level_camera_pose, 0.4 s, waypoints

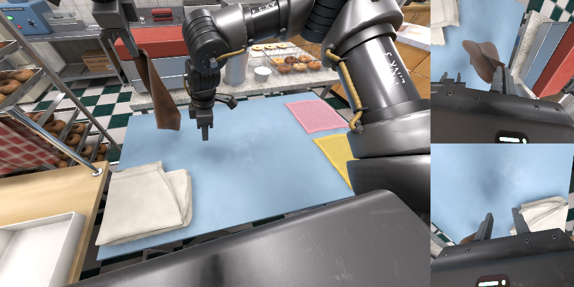R -38 379 352, -3 100 -1, 10 -1 -99, 41. L -223 149 443, -8 93 37, -19 -37 91, 4. Base. Head -14 52. Camera 1422, 0 78 62, 100 0 0
R491595338497600499510499401041 L444537361492593537481463591004 B500500500 E500500

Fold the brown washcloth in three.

L444537361492593537480463591000
